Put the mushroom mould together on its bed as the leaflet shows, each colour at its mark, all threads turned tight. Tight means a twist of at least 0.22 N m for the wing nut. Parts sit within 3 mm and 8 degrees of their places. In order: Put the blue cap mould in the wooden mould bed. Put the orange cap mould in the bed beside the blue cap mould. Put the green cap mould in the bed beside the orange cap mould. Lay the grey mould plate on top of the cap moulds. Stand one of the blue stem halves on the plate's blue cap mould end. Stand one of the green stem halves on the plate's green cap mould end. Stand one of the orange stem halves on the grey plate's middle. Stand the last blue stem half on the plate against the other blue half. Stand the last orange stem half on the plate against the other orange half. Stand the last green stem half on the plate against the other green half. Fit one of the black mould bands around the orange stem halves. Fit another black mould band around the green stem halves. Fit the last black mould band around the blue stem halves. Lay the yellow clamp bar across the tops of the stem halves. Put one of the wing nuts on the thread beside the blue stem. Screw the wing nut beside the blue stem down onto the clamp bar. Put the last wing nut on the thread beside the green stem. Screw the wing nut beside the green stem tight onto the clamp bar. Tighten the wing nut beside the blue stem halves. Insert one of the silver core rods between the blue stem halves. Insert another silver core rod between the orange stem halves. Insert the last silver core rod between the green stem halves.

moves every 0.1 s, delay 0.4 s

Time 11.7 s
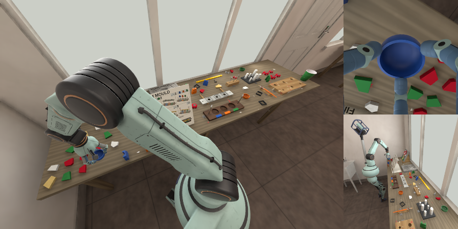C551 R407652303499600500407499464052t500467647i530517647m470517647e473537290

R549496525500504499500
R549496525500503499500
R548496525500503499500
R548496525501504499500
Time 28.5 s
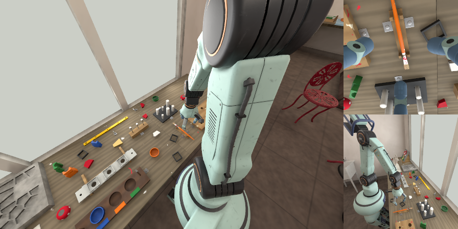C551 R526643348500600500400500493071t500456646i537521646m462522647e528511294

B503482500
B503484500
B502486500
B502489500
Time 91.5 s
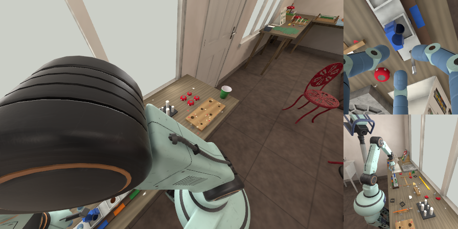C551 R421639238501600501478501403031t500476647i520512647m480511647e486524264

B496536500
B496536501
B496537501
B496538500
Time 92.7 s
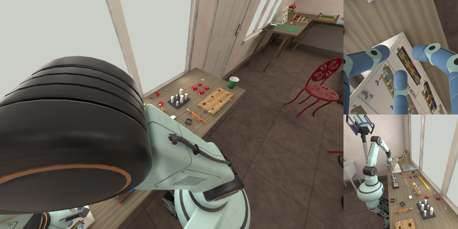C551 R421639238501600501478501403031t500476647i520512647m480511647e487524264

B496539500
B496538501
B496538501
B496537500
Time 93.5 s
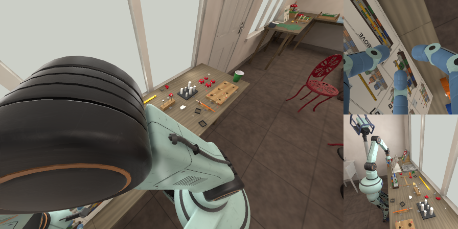C551 R421639238501600501478501403031t500476647i520512647m480511647e487524264

B496529500
B497528500
B497526500
B498524501
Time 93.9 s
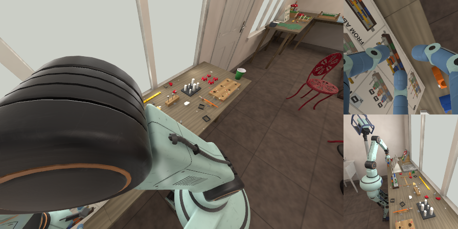C551 R421639238501600501478501403031t500476647i520512647m480511647e487524264

B498522501
B498520500
B498518500
B498515500
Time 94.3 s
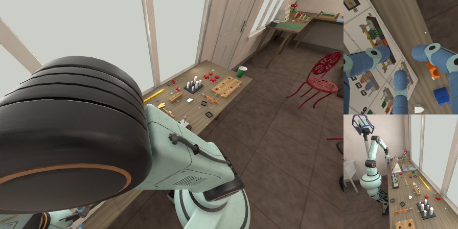C551 R421639238501600501478501403031t500476647i520512647m480511647e486524263

B498512500
B499510500
B499508500
B499506500
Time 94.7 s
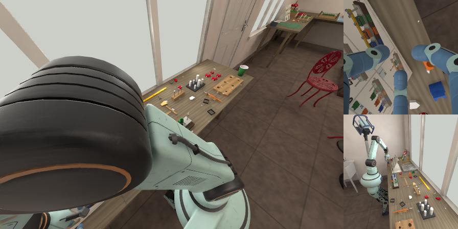C551 R421639238501600501478501403031t500476647i520512647m480511647e486524263

B500504500
hold
hold
hold
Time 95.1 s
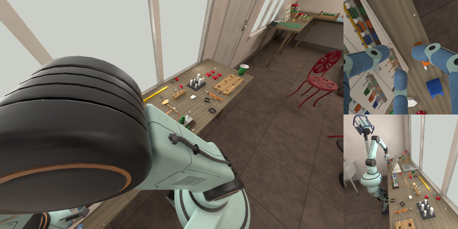C551 R421639238501600501478501403031t500476647i520512647m480511647e486524263

hold
hold
hold
R495504495
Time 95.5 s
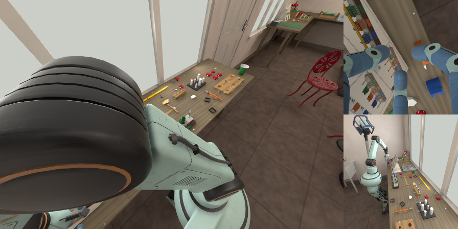C551 R421639238501600501478501403031t500476647i520512647m480511647e486524262

R490508489500501500500
R483514482
R477517478499502501500
R475519476
R476518476499502501500
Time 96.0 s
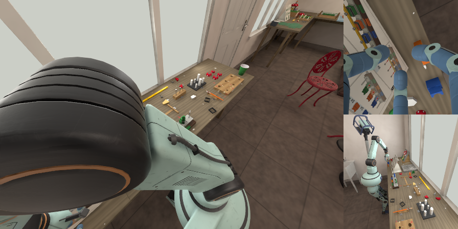C551 R420639238501600501478501403031t500476647i520512647m480511647e484525262

R482514481
R488510486
R494505493
hold
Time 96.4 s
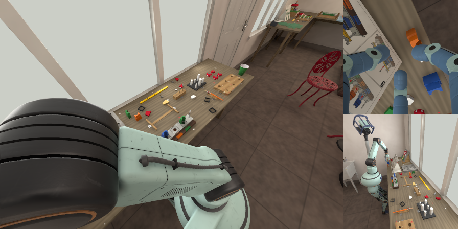C551 R411646229500600501476501403031t500476647i520512647m480511647e476533256

hold
hold
R500508500
R501517500
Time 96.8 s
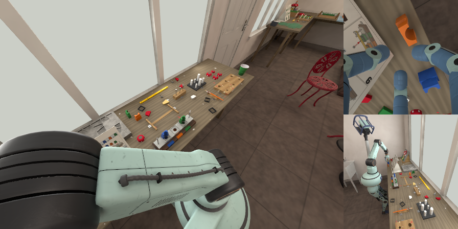C551 R406651222500600500474500403031t500476647i520512647m480511647e471539252

R501523499
R501524499
R501522499
R501519500
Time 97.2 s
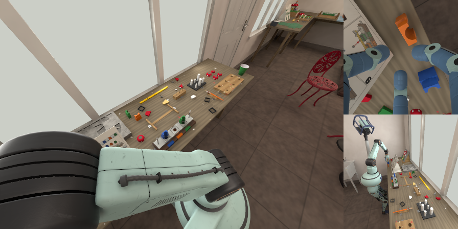C551 R406652222500600500474500403031t500476647i520512647m480511647e470539252

R501517500
R501515500
R500508500
R500503500
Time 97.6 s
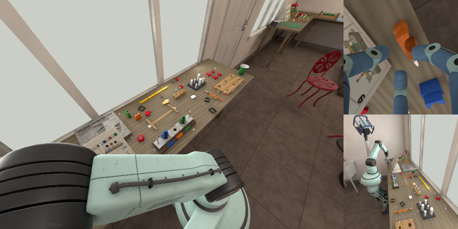C551 R406662222500600500474500403031t500476647i520512647m480511647e467544250

hold
hold
Rt500510500i491495500m508495500
Rt500512500i491495501m510494500
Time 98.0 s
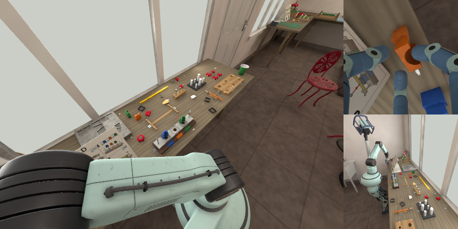C551 R406668222500600500474500403031t500476647i520512647m480511647e465547250

Ri490494501m509495500
Ri492495499
hold
Rt500501499i494496497
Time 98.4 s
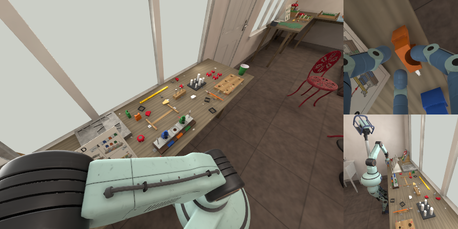C551 R406668222500600500474500403023t500481647i517510647m483510647e464547249

Ri491495496m502500499
Rt500502498i489494495m503500499
Ri487493493
Rt500503498i486492492m505501498
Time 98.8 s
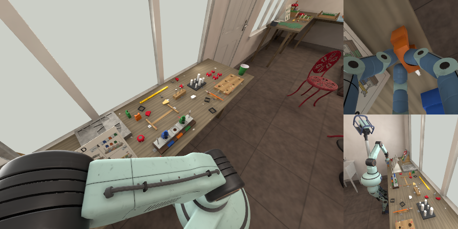C551 R406668222500600500474500403008t500488647i510506648m489506647e464547249

Rt500504498i486492491m506502498
hold
R500498500
R501490501
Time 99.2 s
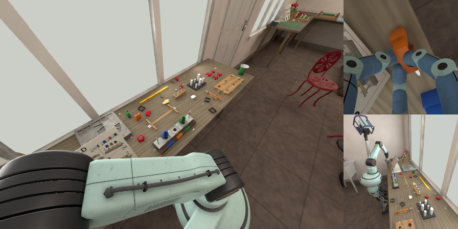C551 R406668222500600500474500403007t500487646i508505647m488505647e464547249

R502480503
R508469510
R514462518
R519458524
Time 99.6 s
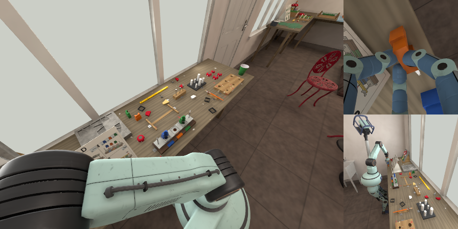C551 R406668222500600500474500403007t500488646i508505647m489505647e465547250

R521460528
R524468533
R528478537500499499500
R531486540
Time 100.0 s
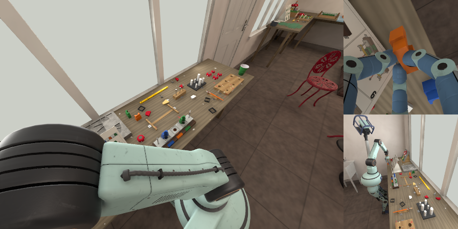C551 R411654227499600500474500403006t500488646i508505647m489505647e471538254

R532491542
R532493542
R532493542
R532494542501499499500
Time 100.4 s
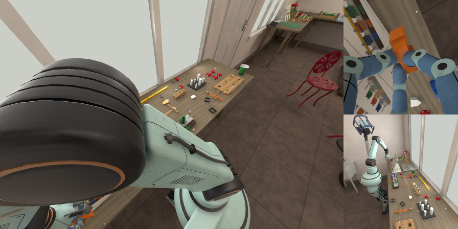C551 R422641242499600499475499403006t500488646i508505647m489505647e484525263

R532494542
R532493542
R532493543
R531493544
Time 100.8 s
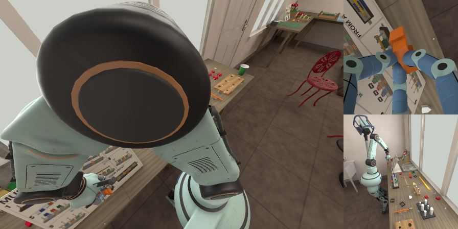C551 R436638261500600499475499403006t500488646i508505647m489505647e497517272

R528493544
R526493547501499499500
R525493548
R523494548
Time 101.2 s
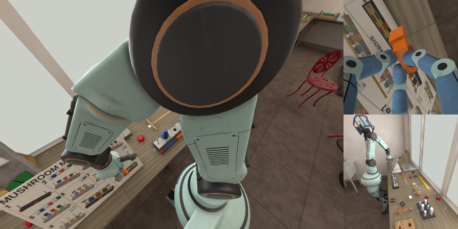C551 R449635280500600499476499403006t500488646i508505647m489505647e510512278

R523494548
R525493548
R528493546501499500500
R531493545
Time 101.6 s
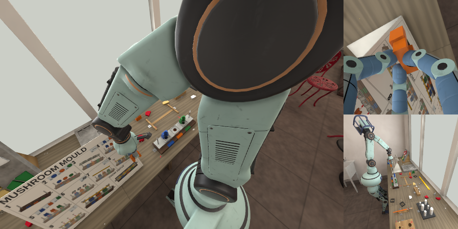C551 R461632300500600499477499403006t500488646i508505647m489505647e520510280

R533495542
R537499539
R540504536
R541511534501499498500
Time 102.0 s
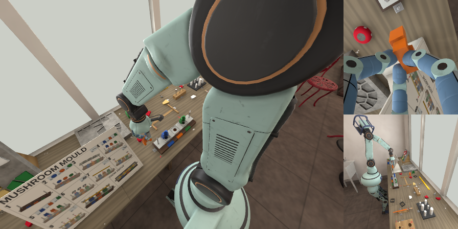C551 R472629320499600499478498403006t500488646i508505647m489505647e524509282

R540516533
R534522533
R530528533
R523534530
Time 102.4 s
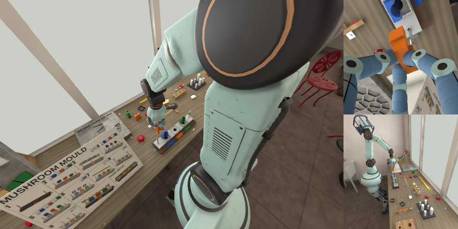C551 R488630336499600499478498402006t500488646i508505647m489505647e526509283

R518538525
R512534517
R506524510
R503513504
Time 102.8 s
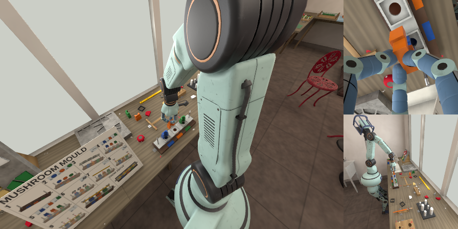C551 R502640350500600499479499402006t500488646i508505647m489505647e523512294

R501504501501499500500
hold
hold
R499501500
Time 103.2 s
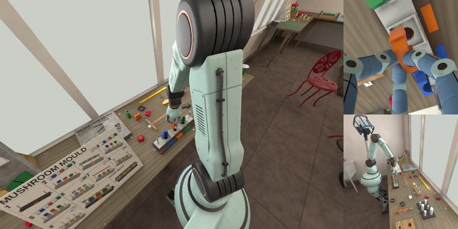C551 R507653356500600499479499402006t500488646i508505647m489505647e520518309

R499503500499500500500
R498504500
R498505500498500500500
R498505500
R499505501
